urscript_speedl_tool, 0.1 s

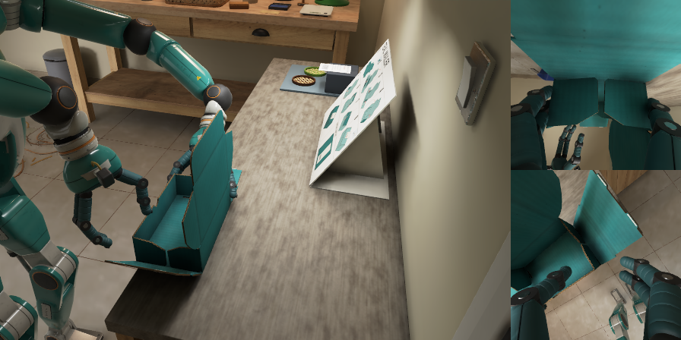R -219 470 513, 32 94 -7, -69 18 -70, 69, tips 0 -44 145, 12 43 147, -12 42 147. L -116 549 717, -14 61 -78, 98 -2 -19, 126, tips 0 80 142, 12 -67 146, -12 -67 148. Base. Camera 1383, 1 57 82, 100 -2 0

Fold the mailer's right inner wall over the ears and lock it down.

speedl(in_tool([-0.002, 0.145, -0.002, 0.45, 0.28, -1.18]), a=5) # right
rq_move(113) # right
set_thumb([0.000, 0.000, 0.000]) # right
set_index([0.000, 0.000, 0.000]) # right
set_middle([0.000, 0.000, 0.000]) # right
speedl(in_tool([0.000, 0.000, 0.000, 0.00, 0.00, 0.00]), a=5) # left
rq_move(22) # left
set_thumb([0.000, 0.000, 0.000]) # left
set_index([0.000, 0.020, 0.004]) # left
set_middle([0.000, 0.000, 0.000]) # left
set_base([0.000, 0.000, 0.00])
